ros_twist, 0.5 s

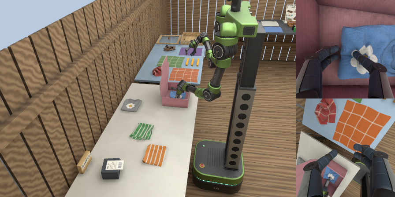R 380 -604 292, 37 -8 -92, -81 -51 -28, 40, tips 0 -29 146, 12 28 146, -12 28 147. L 442 -133 34, 29 -5 -96, 0 -100 5, 35, tips 0 27 145, 12 -25 147, -12 -25 147. Base. Camera 167 1668 1299, 24 -79 -56, -97 -25 -7

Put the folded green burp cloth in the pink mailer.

right_twist: {linear: {x: 0.000, y: 0.000, z: 0.000}, angular: {x: 0.00, y: 0.00, z: 0.00}}
right_gripper: {position: 0.039}
right_thumb: {thumb_x: 0.000, thumb_y: 0.000, thumb_z: 0.000}
right_index: {index_x: 0.000, index_y: 0.000, index_z: 0.000}
right_middle: {middle_x: 0.000, middle_y: 0.000, middle_z: 0.000}
left_twist: {linear: {x: -0.001, y: 0.002, z: 0.092}, angular: {x: 0.06, y: 0.00, z: 0.02}}
left_gripper: {position: 0.034}
left_thumb: {thumb_x: 0.000, thumb_y: 0.000, thumb_z: 0.000}
left_index: {index_x: 0.000, index_y: 0.000, index_z: 0.000}
left_middle: {middle_x: 0.000, middle_y: 0.000, middle_z: 0.000}
cmd_vel: {linear: {x: 0.000, y: 0.000}, angular: {z: 0.000}}
